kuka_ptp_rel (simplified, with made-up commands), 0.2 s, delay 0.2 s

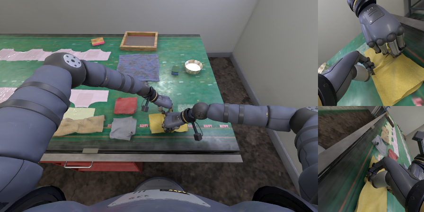R joints 61 43 -99 105 78 -31 -35, 413 -56 865, 10 6 -99, -1 100 6, 0, tips 16 45 121, 24 55 125, 6 52 124, -10 43 56, -22 42 51. L joints 87 7 -138 69 -2 26 86, 511 -37 864, -4 -7 -100, 2 100 -7, 0, tips 16 -47 121, 24 -53 124, 6 -52 124, -10 -43 56, -22 -42 51. Torso joints 799. Base. Head 0 55. Camera 120 0 1500, 57 0 -82, 0 -100 0

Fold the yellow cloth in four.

R: PTP_REL {A1 0.42, A2 0.09, A3 0.17, A4 0.66, A5 -0.39, A6 -0.46, A7 0.87}
L: PTP_REL {A1 0.31, A2 0.82, A3 1.08, A4 1.03, A5 -2.58, A6 -0.22, A7 1.98}
L: SET_thumb({thumb_x 0.7, thumb_y -1.6, thumb_z -0.6})
L: SET_middle({middle_x -0.4, middle_y 1.3, middle_z -0.7})
SET_torso({t1 -1.1})
